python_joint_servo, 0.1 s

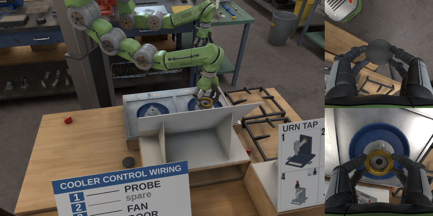R joints -1 49 12 48 126 140 81, 677 -191 141, 0 0 -100, 70 71 0, 53, tips 19 -34 146, 18 35 146, -18 36 146, -18 -35 146. L joints 9 2 78 33 119 149 -10, 551 267 164, 0 -1 -100, 51 86 0, 49, tips 19 32 146, 18 -33 147, -18 -32 147, -18 35 146. Torso joints 704. Base. Camera 793 -1088 880, -27 70 -66, 94 35 -1
right.servo_j([-0.010, 0.854, 0.212, 0.839, 2.207, 2.435, 1.420])
right.gripper.move(0.053)
right.move_thumb(0.019, -0.034, 0.146)
right.move_index(0.018, 0.035, 0.146)
right.move_middle(-0.018, 0.036, 0.146)
right.move_ring(-0.018, -0.035, 0.146)
left.servo_j([0.152, 0.032, 1.368, 0.581, 2.085, 2.602, -0.175])
left.gripper.move(0.049)
left.move_thumb(0.019, 0.032, 0.146)
left.move_index(0.018, -0.033, 0.147)
left.move_middle(-0.018, -0.032, 0.147)
left.move_ring(-0.018, 0.035, 0.146)
torso.move(0.704)
base.move(0.000, 0.000, 0.000)

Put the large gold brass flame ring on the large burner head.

right.servo_j([-0.010, 0.850, 0.204, 0.844, 2.217, 2.421, 1.430])
right.gripper.move(0.039)
right.move_thumb(0.019, -0.016, 0.142)
right.move_index(0.018, 0.009, 0.140)
right.move_middle(-0.018, 0.010, 0.140)
right.move_ring(-0.018, -0.011, 0.140)
left.servo_j([0.152, 0.031, 1.371, 0.581, 2.083, 2.604, -0.176])
left.gripper.move(0.034)
left.move_thumb(0.018, 0.016, 0.142)
left.move_index(0.018, -0.007, 0.139)
left.move_middle(-0.018, -0.007, 0.139)
left.move_ring(-0.018, 0.008, 0.139)
